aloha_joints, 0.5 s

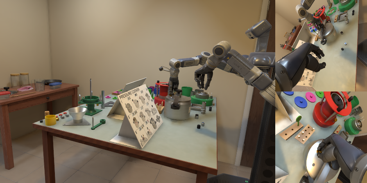R joints -11 103 -118 38 106 -94 127, 593 10 179, -4 33 -94, 12 -94 -33, 7, tips 15 35 124, 24 56 125, 6 59 125, -10 43 56, -22 42 51. L joints 90 85 -53 101 116 -97 -33, 359 351 312, 0 0 -100, -62 79 0, 21, tips 15 -29 124, 24 -65 125, 6 -65 126, -10 -40 66, -22 -39 60. Torso joints 559. Base. Camera 368 1457 493, 32 -92 -21, -94 -33 4
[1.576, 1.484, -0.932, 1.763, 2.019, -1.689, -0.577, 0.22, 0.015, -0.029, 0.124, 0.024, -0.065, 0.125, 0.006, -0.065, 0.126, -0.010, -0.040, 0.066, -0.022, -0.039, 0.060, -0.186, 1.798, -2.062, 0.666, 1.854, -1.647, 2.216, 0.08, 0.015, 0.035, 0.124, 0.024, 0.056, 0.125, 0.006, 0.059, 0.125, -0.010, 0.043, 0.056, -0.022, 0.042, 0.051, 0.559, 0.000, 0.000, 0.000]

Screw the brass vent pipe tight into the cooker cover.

[1.576, 1.484, -0.932, 1.762, 2.019, -1.689, -0.578, 0.22, 0.015, -0.029, 0.124, 0.024, -0.065, 0.125, 0.006, -0.065, 0.126, -0.010, -0.040, 0.065, -0.021, -0.039, 0.059, -0.113, 1.824, -2.034, 0.796, 1.783, -1.495, 1.771, 0.17, 0.015, 0.029, 0.124, 0.024, 0.062, 0.125, 0.006, 0.064, 0.125, -0.010, 0.042, 0.056, -0.021, 0.041, 0.051, 0.559, 0.000, 0.000, 0.000]
